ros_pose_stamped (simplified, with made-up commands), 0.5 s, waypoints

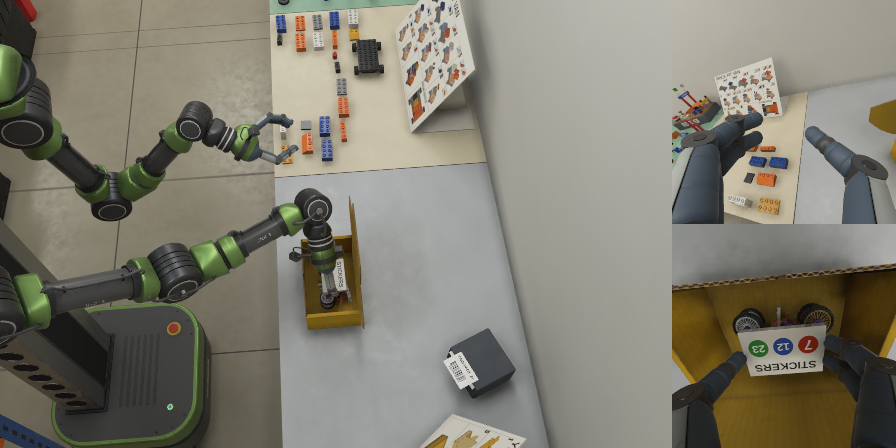R 710 2 885, 15 0 -99, -2 100 0, 84, tips 0 -50 145, 12 50 147, -12 50 147. L 627 294 1083, 90 31 -29, 18 -89 -42, 46, tips 0 32 145, 12 -31 146, -12 -31 146. Base. Camera 704 -713 2419, 1 49 -87, 100 -7 -3
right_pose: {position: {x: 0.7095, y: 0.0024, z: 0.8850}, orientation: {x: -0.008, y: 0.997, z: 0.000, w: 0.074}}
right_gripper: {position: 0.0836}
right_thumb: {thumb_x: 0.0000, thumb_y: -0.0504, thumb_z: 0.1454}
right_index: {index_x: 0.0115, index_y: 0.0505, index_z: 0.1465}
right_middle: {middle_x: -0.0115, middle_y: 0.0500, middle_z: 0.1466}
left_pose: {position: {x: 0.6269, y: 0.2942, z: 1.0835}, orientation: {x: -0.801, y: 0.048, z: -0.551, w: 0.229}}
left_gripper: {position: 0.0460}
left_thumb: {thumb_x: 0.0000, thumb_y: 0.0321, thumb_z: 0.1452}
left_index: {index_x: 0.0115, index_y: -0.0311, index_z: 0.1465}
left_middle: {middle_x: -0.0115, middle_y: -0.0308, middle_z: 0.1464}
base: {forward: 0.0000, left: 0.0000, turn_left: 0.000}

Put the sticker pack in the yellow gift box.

right_pose: {position: {x: 0.7095, y: 0.0024, z: 0.8690}, orientation: {x: -0.008, y: 0.997, z: 0.001, w: 0.072}}
right_gripper: {position: 0.0857}
right_thumb: {thumb_x: 0.0000, thumb_y: -0.0522, thumb_z: 0.1453}
right_index: {index_x: 0.0115, index_y: 0.0522, index_z: 0.1465}
right_middle: {middle_x: -0.0115, middle_y: 0.0517, middle_z: 0.1466}
left_pose: {position: {x: 0.6261, y: 0.2936, z: 1.0840}, orientation: {x: -0.801, y: 0.048, z: -0.551, w: 0.229}}
left_gripper: {position: 0.0462}
left_thumb: {thumb_x: 0.0000, thumb_y: 0.0327, thumb_z: 0.1451}
left_index: {index_x: 0.0115, index_y: -0.0312, index_z: 0.1464}
left_middle: {middle_x: -0.0115, middle_y: -0.0309, middle_z: 0.1468}
base: {forward: -0.0007, left: 0.0002, turn_left: 0.000}
